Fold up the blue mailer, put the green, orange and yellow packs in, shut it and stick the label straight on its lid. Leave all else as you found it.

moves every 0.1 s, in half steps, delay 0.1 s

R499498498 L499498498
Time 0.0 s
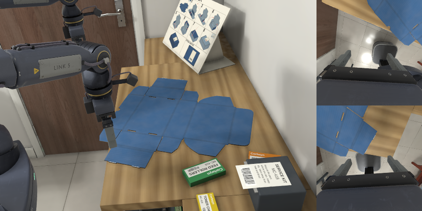C535 R454634410500600500530500405110e411553348 L419618503500600500530500405110e347550473

B501503498
B504509494
B509519489
B514528483
B518536477
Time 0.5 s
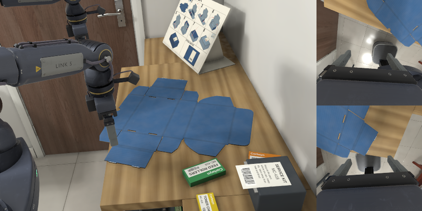C535 R456634414500600500527500404110e411553354 L424618508500600500527500404110e351550481

B522544472
B525550469
B528555466
B528556464
B530559463
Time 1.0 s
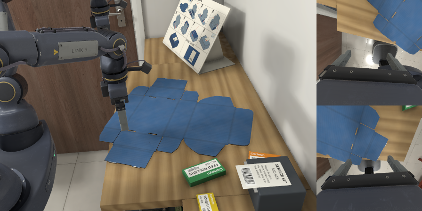C535 R464634431500600500515500401110e413553376 L444619529500600500515500401110e368550510

B530560462
R498500501 B529558463
B528556464
B527552467
B524548470
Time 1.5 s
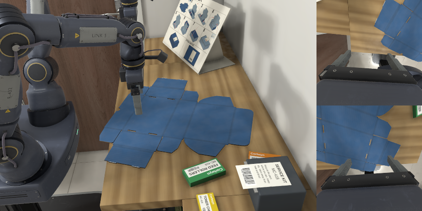C535 R475634448500600500501500400110e417553401 L469618548500600500501500400110e391550540

B520540475
B516533479
B512524485
B507515491
B503506496
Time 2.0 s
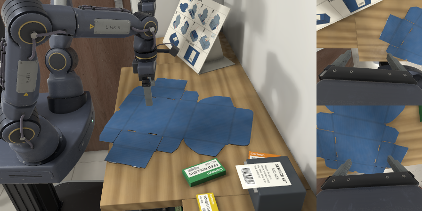C535 R483634457500600500494500400110e421552414 L483618557500600500494500400110e405550554

hold
hold
hold
hold
R504514461500508500460 L521518471500504500460
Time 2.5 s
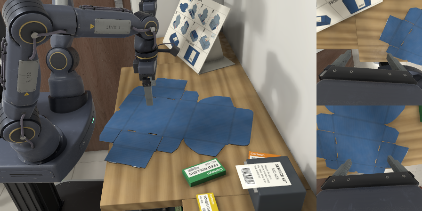C535 R482634457500600500494500400110e421553414 L483618556500600500494500400110e405550554

R508530421500514500460 L543538441500510500460
R510536404500516500460 L554548426500512500460
R510536408500518500460 L553548429500512500500
R510534408500518500460 L553548429499512498460
R510536411500516500460 L552548432501512497460
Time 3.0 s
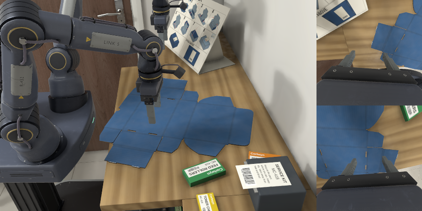C535 R486645432499600500478500403056e419553407 L498632537499600500483500401063e422554551

R508540412499518498460 L554548431501512497460
R508544421499516498460 L552546432500510500460
R505554450500510500466 L553546433500510500460
R501560477 L553548433499512498500
R499538494 L550550437499512498500
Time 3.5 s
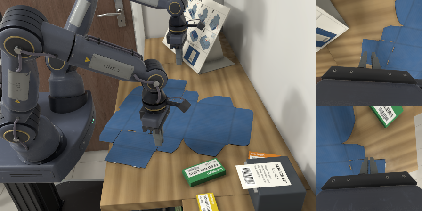C535 R488658417499600500468500405000e423556403 L512644520499600500473500404000e440562542

R497512499 L544554443499510498500
L527560461499506498500
L509562484
L501542497
hold
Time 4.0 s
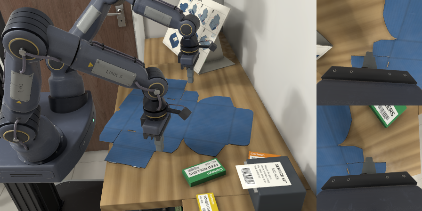C535 R487659417500600500468500405000e424557403 L519659511500600500469500405000e451570537

L498498501
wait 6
L497498499
hold
hold
hold
R499520503 L498520501
R501540506 L499542503
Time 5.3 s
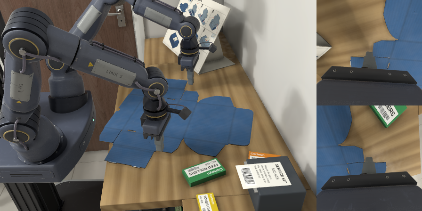C535 R488662418500600500469500405000e425557403 L519662511500600500469500405000e451570537

R501538506 L498540501
R500524504 L496524497
R498510501 L496508497
R497502499
hold
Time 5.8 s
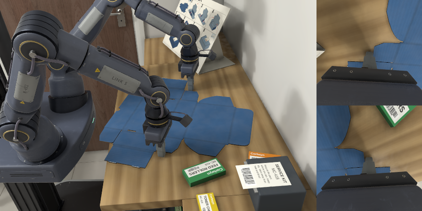C535 R488667418500600500469500405000e429559403 L519667511500600500469500405000e453572536

hold
R500502509 L495500491
R503500519 L493500486
R503500519 L493500488
R502500512502498499500 L496498493
R502490512 L495490491
R502480512 L495478491
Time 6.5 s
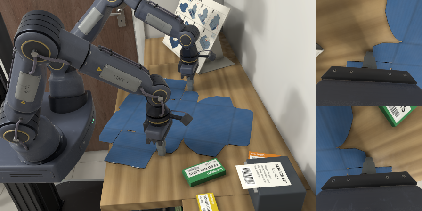C535 R488666419499600499468499405000e429559404 L518667510501600501469501405000e453572536

R503466514 L493466486
R503458519 L492460481
R506458524 L491460475
R507460526 L490460473
R500472509 L495474491
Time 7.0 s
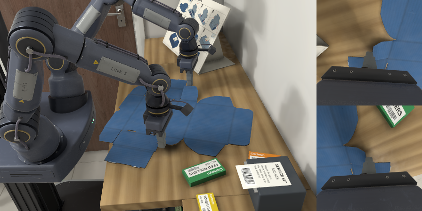C535 R489658422499600499469499405000e426557405 L517657508501600501469501405000e450568535

R495488487 L503490514
R489516472 L509514529
R489538474 L507536526
R495546487 L503548514
R498544496 L499546503
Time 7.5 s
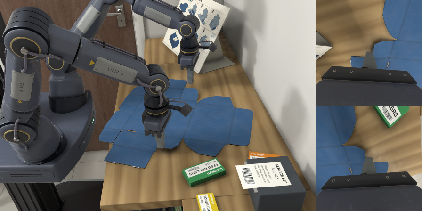C535 R488661418500600500469500405000e426558403 L519661512500600500469500405000e452571537

R500528509 L494528494
R501506515 L493506486
R502482517 L493480483
R505466518 L492464481
R508456528 L489456474
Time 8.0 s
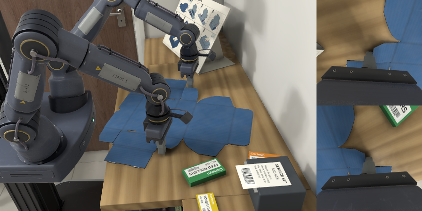C535 R489664421500600500469500405000e427558405 L518663509500600500469500405000e451570535

R510456536 L486456465
R512462544 L486462456
R514472547502500499500 L484474452498500501500
R517482557509500495500 L482482444490500503500
R518488559515500494500 L479488443485500506500
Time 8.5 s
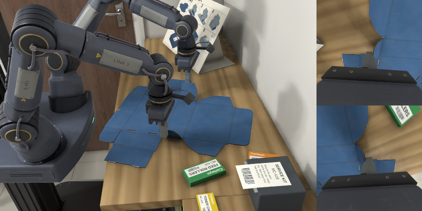C535 R492654431500600501469501405000e427557408 L515654499500600499469499405000e449567532

R517498557518500495500 L480498445483500507500
R516512555515500494500 L481512447484500504500
R514526547515500494500 L484526452486500503500
R510532540513500495500 L484534461487500505500
R508536528510500497500 L489536472490500503500
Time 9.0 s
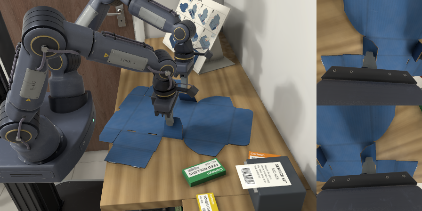C535 R497658446505599516469517406000e432560410 L510658484495599484469483406000e451569531

R503534519 L492534481
R501528511 L494526489
R500518504 L495516496
R499508503 L497508499
R498496501 L498498501
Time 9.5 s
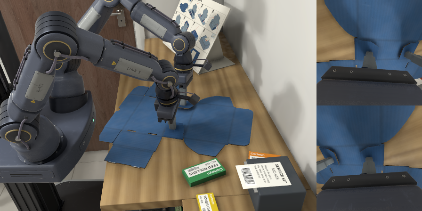C535 R498664449506598518470519407000e436562411 L509664481495598482469481407000e453571530

R497468499496500500500 L499468503504500500500
R496434493490500503500 L499432507510500497500
R486416478487500505500 L500416525513500495500
R472420465487500505500 L498420544513500495500
R444454462490500503500 L479454563510500497500
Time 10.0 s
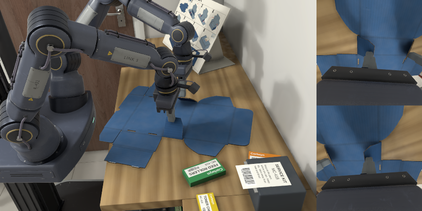C535 R495649444503599510469510405000e428557411 L509649487497599490469490405000e447565530

R418486464492500502500 L454486576508500498500
R406506468494500501500 L440504579506500499500
R402512468495500503500 L438510583505500497500
R401512471495500503500 L437514581505500497500
R403512475495500503500 L437514578506500499500
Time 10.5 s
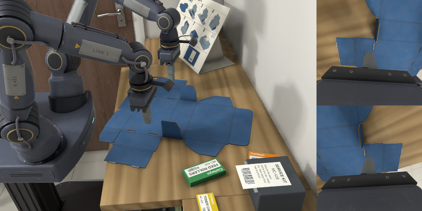C535 R471649435502600504469504405000e409550404 L495649508499600496469496405000e432556542

R403516475495500503500 L437514577506500499500
R405518478495500503500 L435518573504500500500
R415522489 L438522558
R428526500498500501500 L440526541502500499500
R435532510 L441532529
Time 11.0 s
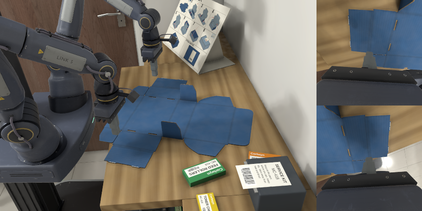C535 R447655432500600500469501405000e394548399 L478655525500600499469499405000e418552549

R444532514 L445530520
R464520510 L465520512
R487504505 L488506502
L497500499501500502500
hold
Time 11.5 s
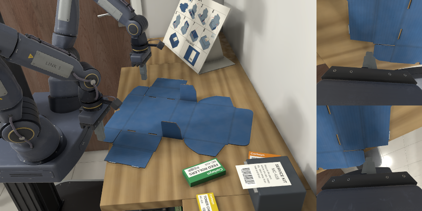C535 R440659434500600500469500405000e393548399 L471659528500600500469500405000e414551551

hold
hold
hold
R498520501 L497518499
R497538504 L497536499
R497536504 L497536499
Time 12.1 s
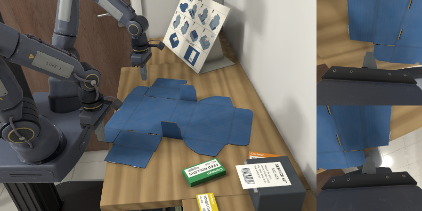C535 R440664434500600500469500405000e397548401 L471664528500600500469500405000e417552550

R500524504 L497524495
R501512511 L493510488
R504502516 L493502483
R502498512 L493500488
R503496510 L494498489
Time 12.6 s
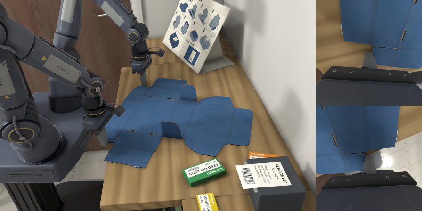C535 R440667436499600499469499405000e402548403 L470667526500600501469501405000e420552549

R502488508 L494490489
R503478510 L494480489
R505466513 L494468485
R507460517 L494460480
R508458523 L491460475
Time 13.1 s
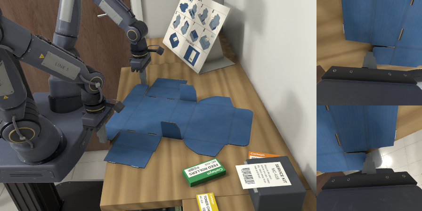C535 R440662437499600499469499405000e397548402 L470662526500600501469501405000e415551550

R508462523 L491462475
R503474505 L496474493
R495488482 L504490516
R489514472 L508516528
R489538474 L507538526
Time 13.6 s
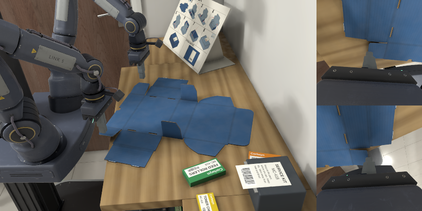C535 R440657436500600500469500405000e392548399 L470657526500600500469500405000e413551550

R493550486 L503548514
R498546496 L499544503
R502526508 L496526493
R503506514 L493506486
R502482517 L491482482
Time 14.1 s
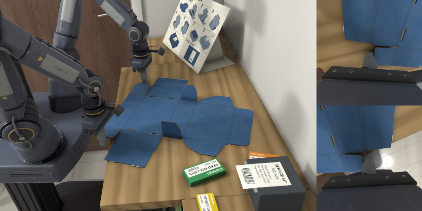C535 R440666435500600500469500405000e401548403 L470666527500600500469500405000e419552549

R503464519 L491464480
R507456526 L490456473
R511458533 L488458465
R513466541 L486466460
R515472546502500499500 L485472454
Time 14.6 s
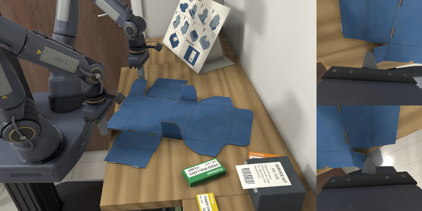C535 R443655443500600500469500405000e397548402 L468656519500600500469500405000e412550549

R516482551508500498500 L484482448492500502500
R517488557515500494500 L480488441484500504500
R516500555517500493500 L479500443482500505500
R516512555518500495500 L481512447483500507500
R514524547516500496500 L483526455485500506500
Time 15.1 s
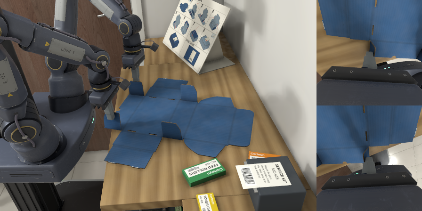C535 R447654456503599510469510406000e403548406 L463654506497599490469490406000e413550548

R512534539513500495500 L486534460486500503500
R506536528509500495500 L489536470490500503500
R503534519 L491534480
R501526511 L494526489
R500518504 L495516496
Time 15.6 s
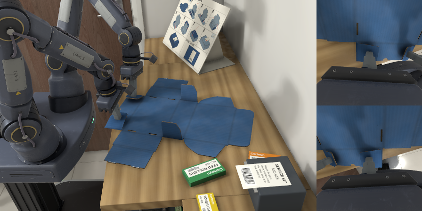C535 R450663464506598518469519407000e412549412 L461663498494598482469481407000e421552545

R498510501 L496508497
R498496501 L497498499
R501466502495500503500 L499464503505500497500
R506434503490496503500 L502428508510500497500
R513440511495484498500 L511414526513500495500
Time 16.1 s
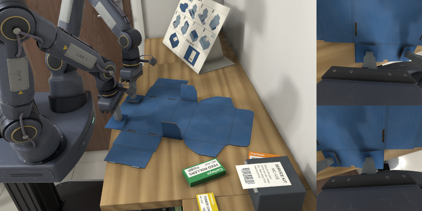C535 R451657465505599514470515406000e409548411 L461657498495599485469485406000e416550546

R522464520499470494500 L527420547513500495500
R529482525501464493500 L550452564512500496500
R533486528501464493500 L568482573508500498500
R536488529502464492500 L579496576508500498500
R534490525502464492540 L577500572508500498500
